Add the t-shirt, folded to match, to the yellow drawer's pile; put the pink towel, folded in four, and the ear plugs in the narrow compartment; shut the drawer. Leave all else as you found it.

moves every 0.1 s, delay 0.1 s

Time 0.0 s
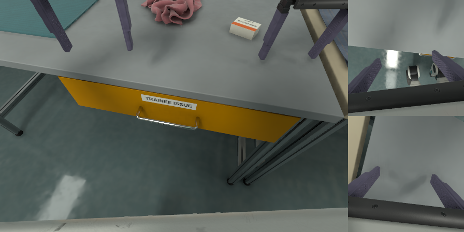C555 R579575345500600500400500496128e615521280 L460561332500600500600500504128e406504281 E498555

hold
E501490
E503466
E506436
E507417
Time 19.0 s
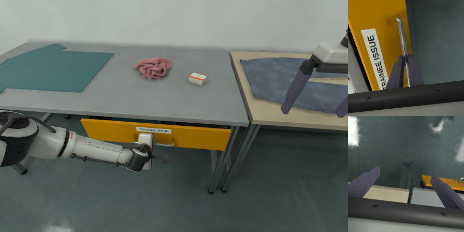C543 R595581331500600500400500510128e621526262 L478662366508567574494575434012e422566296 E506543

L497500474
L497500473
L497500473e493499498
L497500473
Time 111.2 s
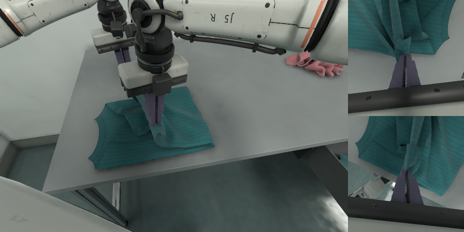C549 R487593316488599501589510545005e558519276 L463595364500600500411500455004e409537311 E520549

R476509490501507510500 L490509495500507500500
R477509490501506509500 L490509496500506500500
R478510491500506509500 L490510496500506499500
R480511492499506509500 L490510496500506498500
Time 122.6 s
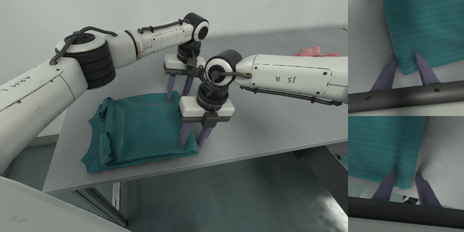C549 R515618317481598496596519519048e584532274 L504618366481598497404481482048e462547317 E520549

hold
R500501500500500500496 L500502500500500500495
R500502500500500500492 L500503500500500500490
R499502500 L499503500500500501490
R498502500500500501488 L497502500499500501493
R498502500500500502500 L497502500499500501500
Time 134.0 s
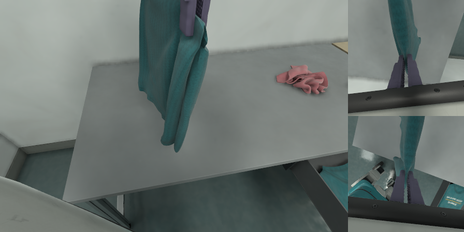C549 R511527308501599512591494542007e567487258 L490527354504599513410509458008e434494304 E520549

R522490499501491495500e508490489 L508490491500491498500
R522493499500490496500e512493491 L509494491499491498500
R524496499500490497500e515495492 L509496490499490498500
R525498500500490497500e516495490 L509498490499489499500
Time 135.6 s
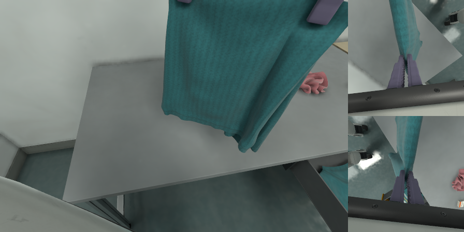C549 R554525309505599513545486588007e594487246 L509526332505599513455514412008e441487300 E520549

R516501501500492498500e506498493 L509500489499492499500
R513500502500494499500 L507500492500494499500
R510500502500496499500 L506501494500495499500
R506500501500497499500 L504500496
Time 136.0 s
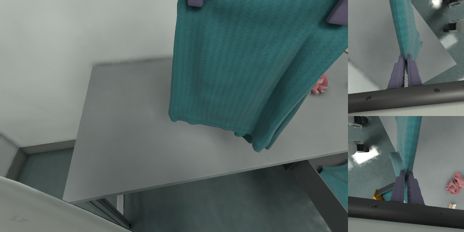C549 R560526310505599514536485592007e596487244 L513526328505599513464514408008e442486299 E520549

R503500500500497500500 L502500497500498500500
R502500500
hold
L500500500
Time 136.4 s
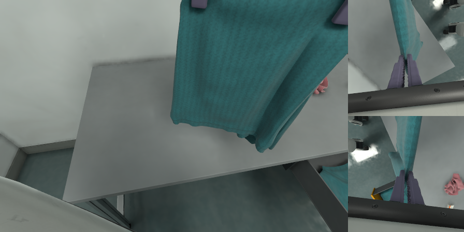C549 R561526310505599514534485593007e597487244 L513526328504599514466514407008e443486298 E520549

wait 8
B500500499
B500500494
L500500500500499500500 B499500487
B498500480
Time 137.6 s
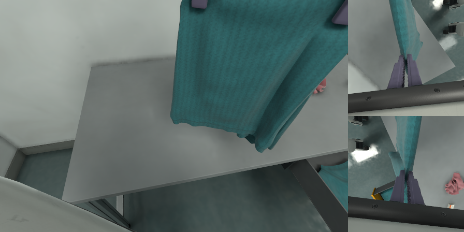C549 R561526310505599514534485593007e597487243 L513526328504599513466514407008e443486298 E520549

B498500474
R501499499 L501499499 B497500467
B496500460
B496500454
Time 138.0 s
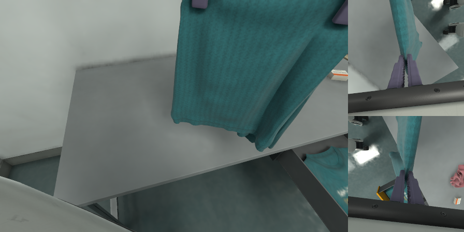C549 R561526310505599514534486593007e597487243 L514526328504599513466514407008e443486298 E520549

L501500499500500500500 B496500449
R501500499 B495500444
B494501439
B494501434
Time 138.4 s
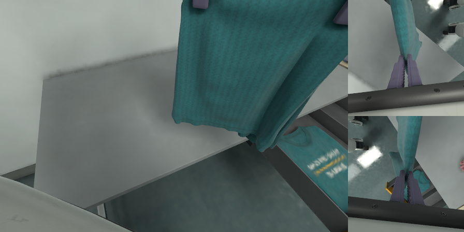C549 R561526310505599514534485593007e597487243 L514526328504599513466514407008e444486298 E520549

B494500429
B493500426
L501500500500501500500 B493501423
L500499499 B493501421
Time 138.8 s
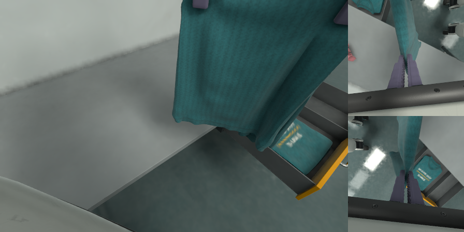C549 R561526310505599514533485593007e597487243 L514526328504599513466514407008e443486298 E520549

R500499500500501499500 B493500419
B493500418
B492501417
B492501417
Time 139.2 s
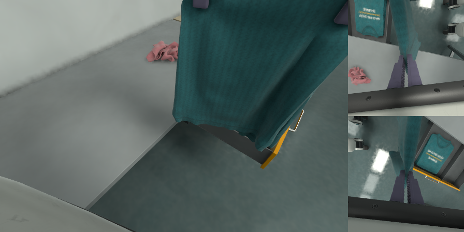C549 R561526310505599514534485593007e597487243 L514526327504599513466514407008e444486298 E520549

B493501417
B493500418
R500500500 B493500420
B493500422
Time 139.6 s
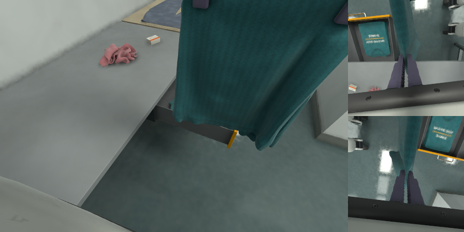C549 R561526310505599514534485593007e597487243 L514526328504599513466514407008e444486298 E520549

B493501424
B493501428
B494501432
B495500436
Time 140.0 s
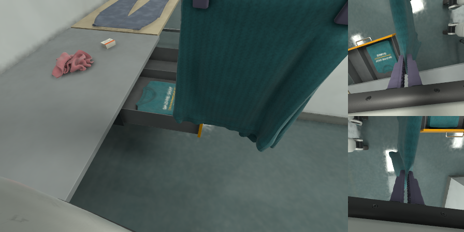C549 R561526310505599514534485593007e597487243 L514526328504599513466514407008e444486299 E520549

B495500441
R500500500 B495500447
R499500500 L499500500 B495500452
B496500457
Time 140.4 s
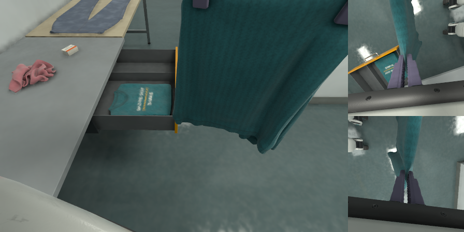C549 R561526310505599514534485593007e597487243 L514526328504599513466514407008e444486299 E520549

B497500464
L499500500 B498500471
B498500477
R499499500 B498500484
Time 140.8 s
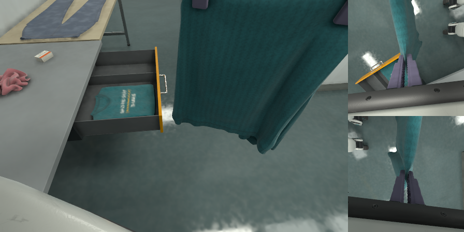C549 R561526310505599514534485593007e597487243 L514526328504599513466514407008e443486299 E520549

R499499500 L499499500 B499500491
B501500497
R499500501 L499500501 B504500500
Le499497497 B509500500
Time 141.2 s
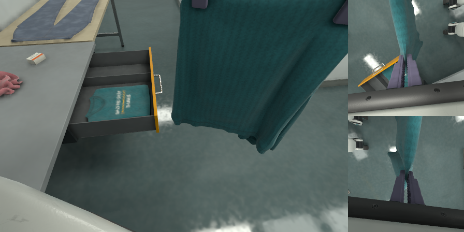C549 R561526310506599514534485593007e597487244 L514526328504599513466514407008e443486299 E520549

B515500500
L501500501500500500500 B521500500
R501501501499500501500 B527500500
B532500499
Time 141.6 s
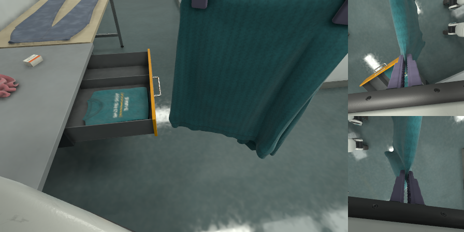C549 R561526310505599513534486593007e597487244 L514526328505599513466514407008e443485298 E520549

B536500499
B541500500
B546500500
B550500500
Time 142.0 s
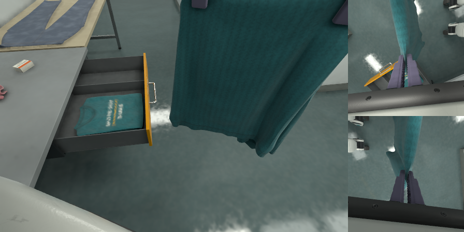C549 R561526310505599513534486593007e597487244 L514526328505599513466514407008e443485298 E520549

B553500500
B557500500
B561500499
R500500501 B564500499
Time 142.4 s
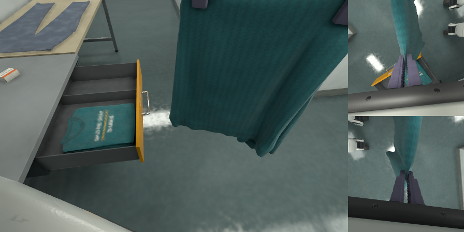C549 R561526310505599513534486593007e597487244 L514526328505599513466514407008e443485298 E520549

B566500500
B569500500
B571500500
B572500499
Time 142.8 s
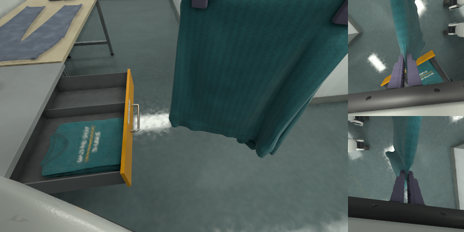C549 R561526310505599513534486593007e597487244 L514526328505599513466514407008e443485298 E520549

B572500499
B573500500
B573500500
B573500500
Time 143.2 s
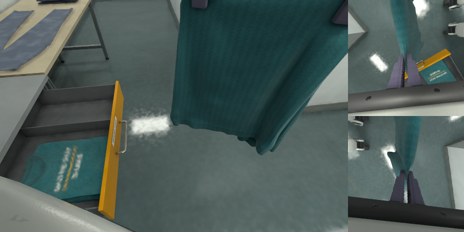C549 R561526310505599513534486593007e597487244 L514526328505599513466514407008e443485298 E520549

B572500500
B571500499
B569500499
B568500500
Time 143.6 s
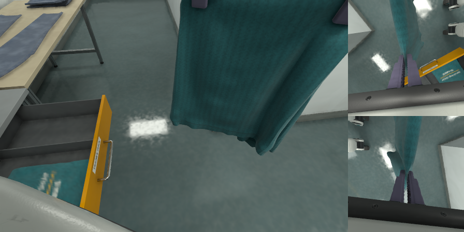C549 R561526310505599513534486593007e597487244 L514526328505599513466514407008e443485298 E520549

B565500500
B562500500
B559500500
B556500500
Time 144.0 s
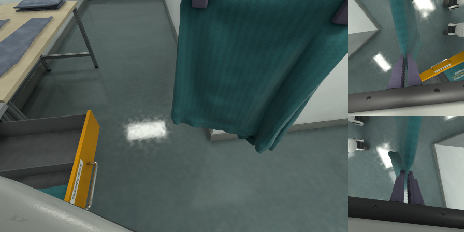C549 R561526310505599513534486593007e597487244 L514526328505599513466514407008e443485298 E520549

B552500499
B547500499
B543500500
B538500500
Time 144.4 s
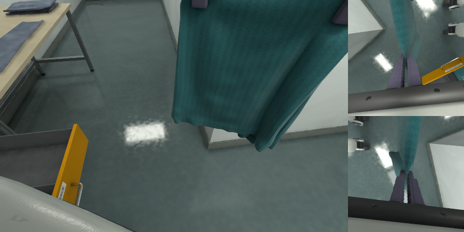C549 R561526310505599513534486593007e597487244 L514526328505599513466514407008e443485298 E520549

B534500500
B529500500
B523500500
B517500500
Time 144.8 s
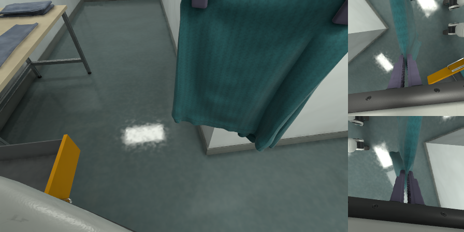C549 R561526310505599513534486593007e597487244 L514526328505599513466514407008e443485297 E520549

B512500500
B507500500
hold
B501500504
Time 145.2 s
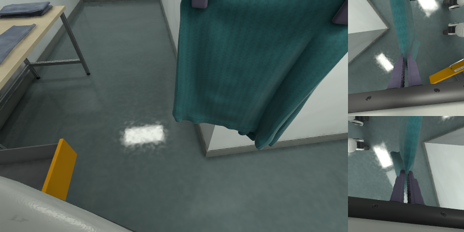C549 R561526310505599513534486593007e597487244 L514526328505599513466514407008e443485298 E520549

B501500510
B503500516
B504500520
R500500501 B505500525
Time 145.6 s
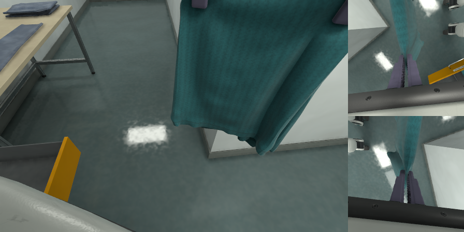C549 R561526310505599513534486593007e597487244 L514526328505599513466514407008e443485298 E520549

L499500500 B505500531
B506500536
B507500541
B508500546
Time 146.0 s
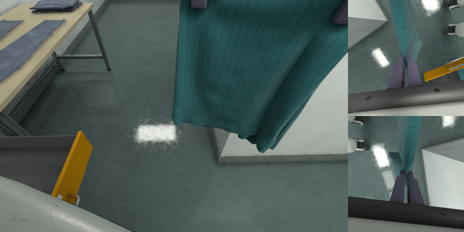C549 R561526310505599513534486593007e597487244 L513526328505599513466514407008e443485298 E520549

R499500500 B509501550
B510501554
B510501558
L499500500 B511500562
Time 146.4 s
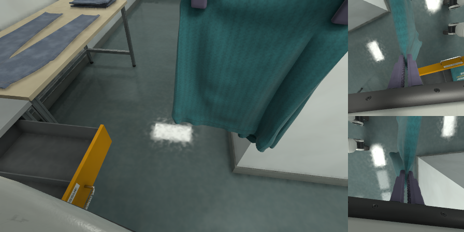C549 R561526310505599513534486593007e596487244 L513526328505599513466514407008e443485298 E520549

B511500565
R500500501501499500500 L499499500500499500500 B512501569
B512501572
B513501575
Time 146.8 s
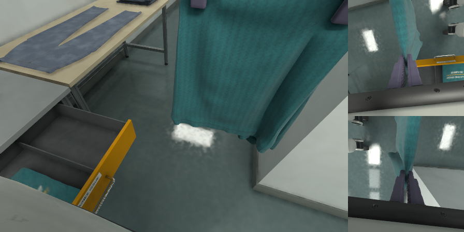C549 R561526311505599514533485593007e597487244 L513526328505599513466514407008e442485298 E520549

B513501577
B514501579
B514501581
B514501583
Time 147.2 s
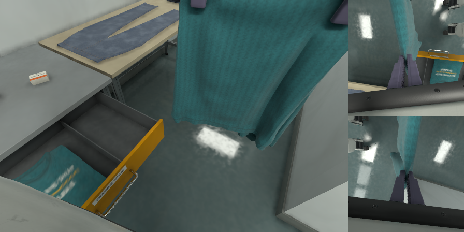C549 R561526311505599514533486593007e597487244 L513526328505599513466514407008e442485298 E520549

B515501584
B515501585
B515501585
B514501585
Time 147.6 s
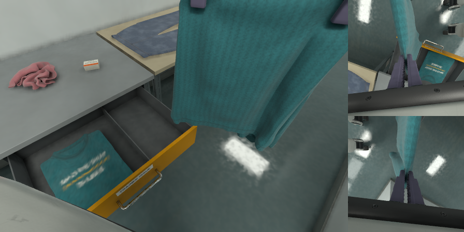C549 R561526311505599514534486593007e596487244 L513526328505599513466514407008e442485298 E520549

R499499499 B514501585
B515501584
B515501583
B514501582
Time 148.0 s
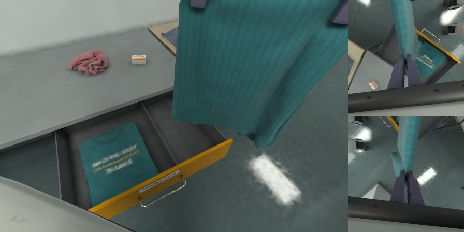C549 R560526311505599514534486593007e596487244 L513526328505599513466514407008e442485298 E520549

B514501581
B514501579
B513501576
B513501574
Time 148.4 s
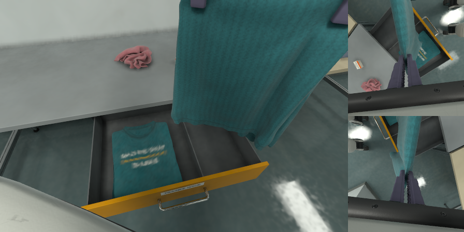C549 R560526311505599514534486593007e596487244 L513526328505599513466514407008e442485298 E520549

B512501571
B512501568
B511501564
B511501561
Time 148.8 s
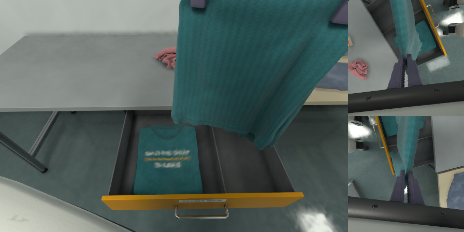C549 R560526311505599514534486593007e597487244 L513526328505599513466514407008e442485298 E520549

B510500557
B509500553
R501500499 B508500548
L501500499 B507501544
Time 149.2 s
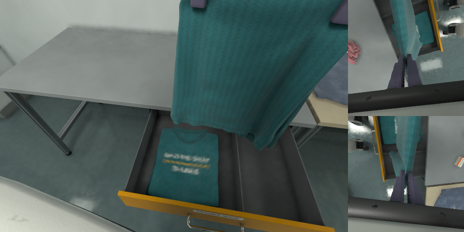C549 R561526310505599514534485593007e597487244 L513526328505599513466514407008e442485298 E520549

B507501539
L500500500 B506500534
B505500529
R501499499500500500500 B504500524
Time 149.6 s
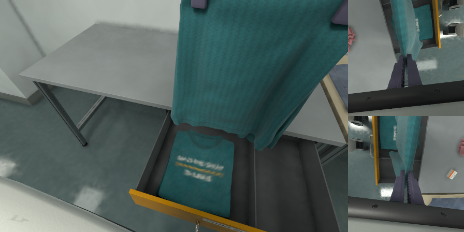C549 R561526310505599514534485593007e597487244 L513526328505599513466514407008e443485298 E520549

B503500519
B503500514
R501500499 L501499500 B502500508
hold
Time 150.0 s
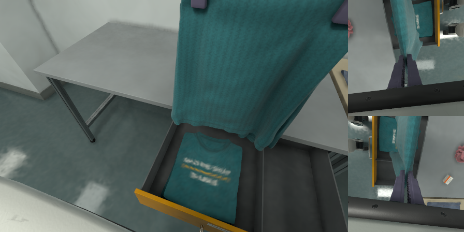C549 R561526310505599514534486593007e597487244 L513526328505599513466514407008e443485298 E520549

L501500499
hold
hold
hold
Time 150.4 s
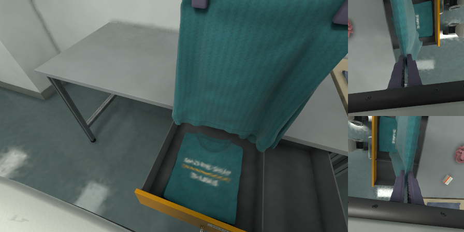C549 R561526310505599514534485593007e597487244 L514526328505599513466514407008e443485298 E520549

E498499
E481497
E455493
E431490
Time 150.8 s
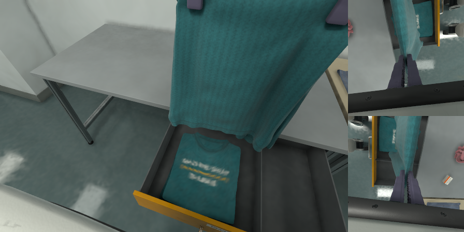C548 R555526314504599514527485595007e595488250 L506526328504599513473514405008e438485293 E516548

E425489
E443492
hold
hold
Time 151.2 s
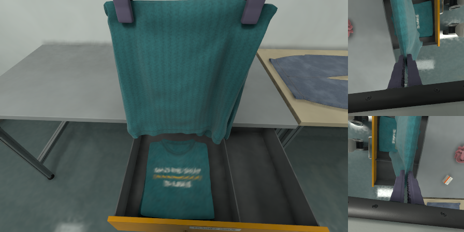C546 R530527324500599515501485599007e586489273 L479527325500599514499514401008e423486274 E501546

hold
hold
hold
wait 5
B504500500
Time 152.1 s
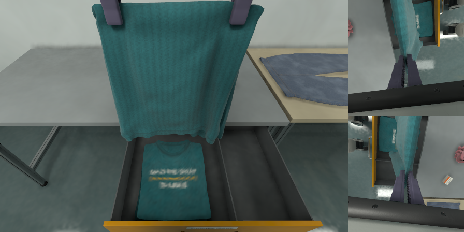C546 R528527325500599515500485599007e585489274 L478527325500599514500514401008e422486273 E500546

B517500500
B531500500
B536500500
B530500500
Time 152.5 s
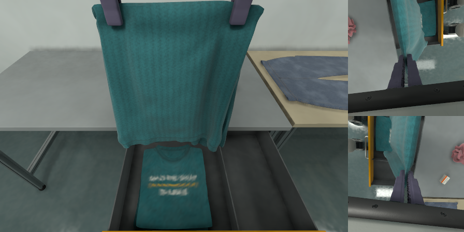C546 R528527325500599515500485599007e585489274 L478527325500599514500514401008e422486272 E500546

B515500500
hold
hold
hold
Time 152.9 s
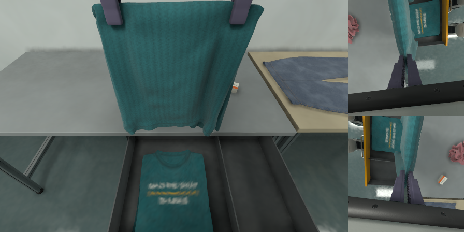C546 R528527325500599515500485599007e585489275 L478527325500599514500514401008e422486273 E500546

hold
hold
hold
hold
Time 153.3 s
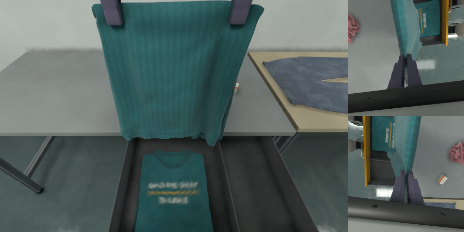C546 R528527325500599515500485599007e585489274 L478527325500599514500514401008e422486273 E500546

hold
hold
R500500500
R500501500 L500501500
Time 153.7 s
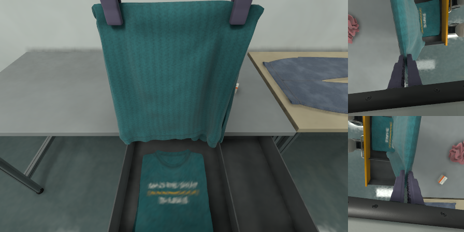C546 R528527325500599515500485599007e585489274 L478527325500599514500514401008e422486273 E500546

R500502501 L500502501
R500504503 L500504503
R500506504 L499506504
R499509505 L499509506
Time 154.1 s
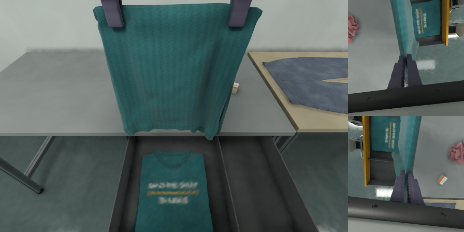C546 R528529326500599515500485599007e585489275 L478529326500599514500514401008e422487273 E500546

R499513508 L499512508
R499516510 L499516510501500500500
R499519512501499500500 L498519512
R499521514 L498521513
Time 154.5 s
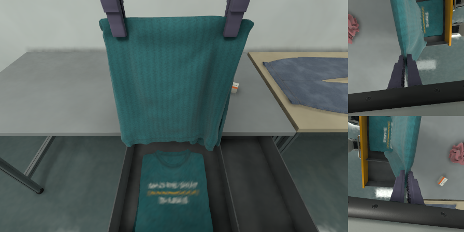C546 R528536330500599515499485599007e585492278 L477536330500599515500515401008e420490276 E500546

R499523516 L499523514501499500500e498508506
R499525516501500500500 L498525516e498508506
R499526516 L498525516e498510507
R498526515 L498526516501500500500e499511508
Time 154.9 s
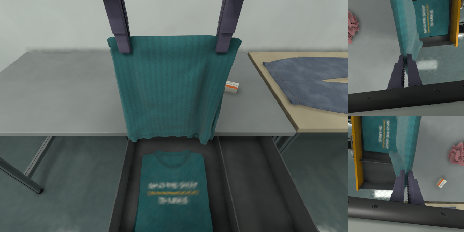C546 R527547337500599516500484599007e585497282 L477547337500599515501515401008e420495279 E500546

R498527515501499500500 L499526515e499511507
R499526515 L499526514501500500500e499511507
R499526514 L499526513
R499526512 L499525512
